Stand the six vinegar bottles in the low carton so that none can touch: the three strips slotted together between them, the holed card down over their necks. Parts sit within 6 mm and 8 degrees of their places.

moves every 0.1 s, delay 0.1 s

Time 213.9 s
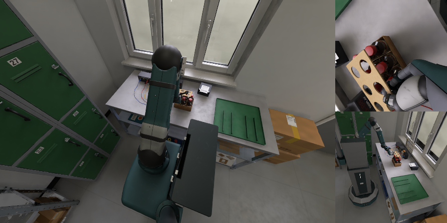C555 R519670416513514598513598484000t513542623i523552624m505554623e495552336 E428554

R516518487522502491500
R511518491514502494500
R505517495506501497500
R502511498
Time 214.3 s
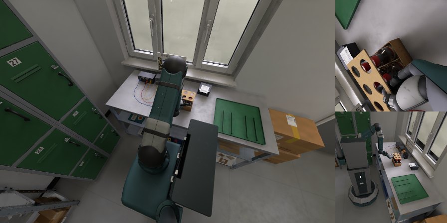C555 R524677411516488598524597508000t513542623i523551624m505554623e502567348 E428554

R501504499501500500500
hold
hold
R500502501498499498500
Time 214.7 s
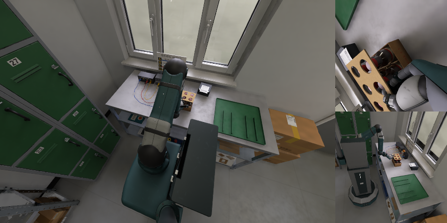C555 R525679411516487598524597509000t513542623i523551624m505554623e503571350 E428554

R499505501497498496500
R499506500497497496500
R499505500497497496500
R500503500498498497500
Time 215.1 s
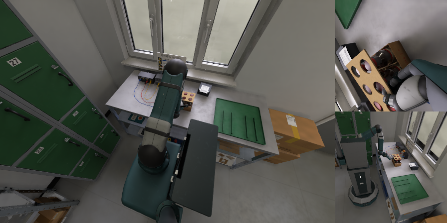C555 R524681411512490599529595506000t513542623i523551624m505554623e503572350 E428554

hold
hold
hold
R500500500t499507497i499497499m500496498
Rt500499500i500499500m500499500
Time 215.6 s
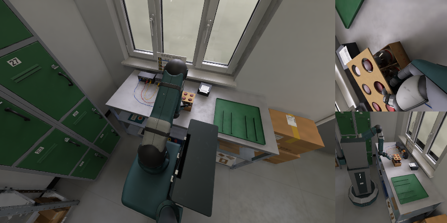C555 R524681411511491599530595506000t513542623i523551624m505554623e504572351 E428554

Rt500498500i500502500m500502500
Rt500497500i500504500m500504500
Rt500497500i500505500m500505500
Rt500497500m500503500
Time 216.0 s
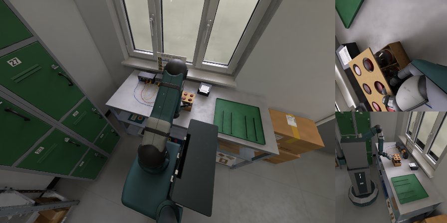C555 R524682411511491599530595506000t513540623i523554624m505556623e504572351 E428554

Rt501495501i501504501m500502501
Rt501495501i501504501m501502501
Rt501495501i501504501m501503501
R500501500t501497501i500503501m501502501
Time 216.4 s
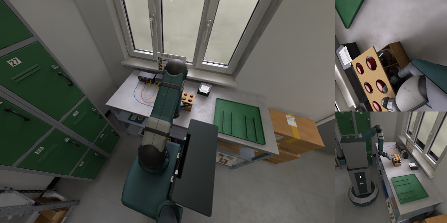C555 R524682411511491599530595506010t514535624i524559625m505560624e504572351 E428554

R500502500
Ri500502500
R500501500499500501500i500502500
R499500500498501502500
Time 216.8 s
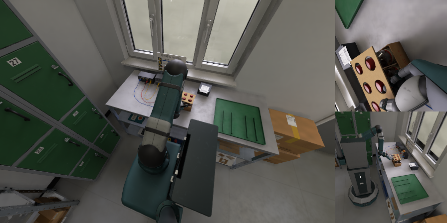C555 R524682411511491599530595506015t515531624i524561625m506562625e504572351 E428554

R498500499496501504500
R497499498493502506500
R497499498491502508500
R496498498490503509500m500501500
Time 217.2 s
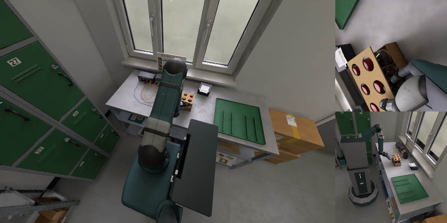C555 R524682411513497599525597499016t515531625i524563625m506562625e503569349 E428554

R496499498490503508500
R496499498491503507500
R497499499492503506500
R498499499494502504500
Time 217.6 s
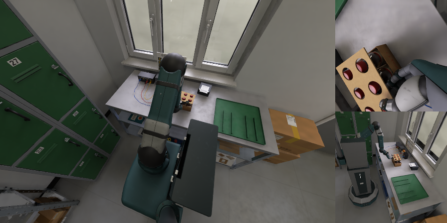C555 R522683410517513598513598485017t515531625i524563625m506563625e500562344 E428554

R499499500497501502500
hold
hold
hold
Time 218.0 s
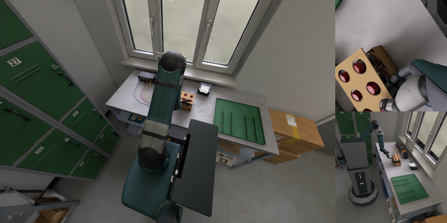C555 R522682410518518597509598480017t515531625i524563625m506563625e499560343 E428554

R498501500t500506500i500495500m500496500
R497501500
Rt500506500i500495500m500496500
R499500500500500500500t500505500i500495500m500495500
Rt500505500i500495500
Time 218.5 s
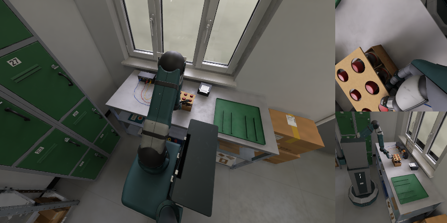C555 R521683410518518597509598480007t515537625i524558625m506559625e499560343 E428554

Rt500505500i500495500m500495500
Rt500501499i500500499m500495500
Rt500503499i500498499m500499500
R500496500t501512496i499494498m500497498
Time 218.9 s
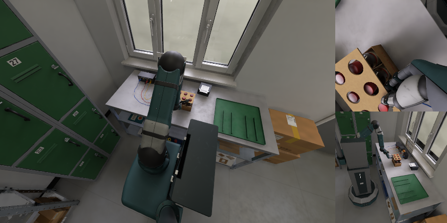C555 R521683410518518597509598480001t515539625i524555626m506554626e499560343 E428554

R500492500t502520492i498490497m499495496
R500490500t503524489i497488495m499491494
R501488501t503523490
R501487503m499490495
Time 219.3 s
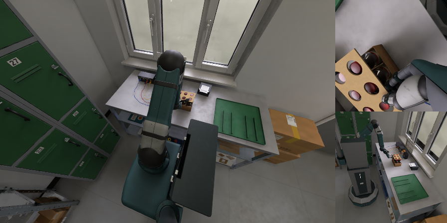C555 R521680410518518597509598480000t515542624i524554626m506555625e498558341 E428554

R501488504t503521491
R501492503
hold
hold
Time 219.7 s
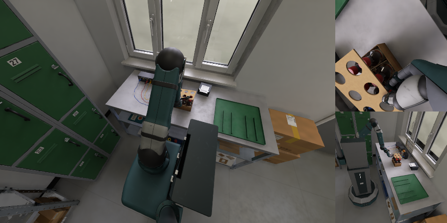C555 R521675411518518597509598480000t515542624i524554625m506555625e498555338 E428554

hold
R500499500 B496500500
B485500500
B474500500
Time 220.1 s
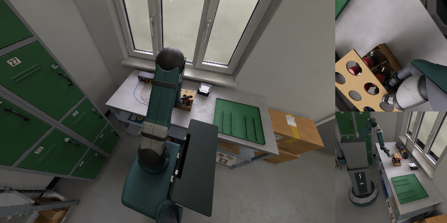C555 R522675411518518597509598480000t515542624i524554625m506555625e498555338 E428554

B471500500
B481500500
hold
hold
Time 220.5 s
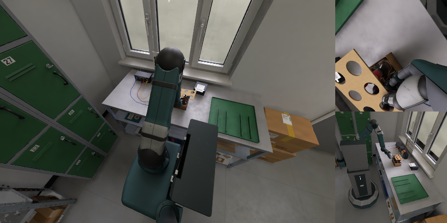C555 R521675411518518597508598480000t515542624i524554625m506555625e496555338 E428554

hold
hold
hold
hold
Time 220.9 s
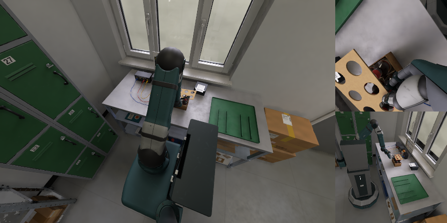C555 R521675411518518597509598480000t515542624i524554625m506555625e497555338 E428554

R494502503500499500500
R489504506499498501500
R485506508499497501500
R484506509499497501500
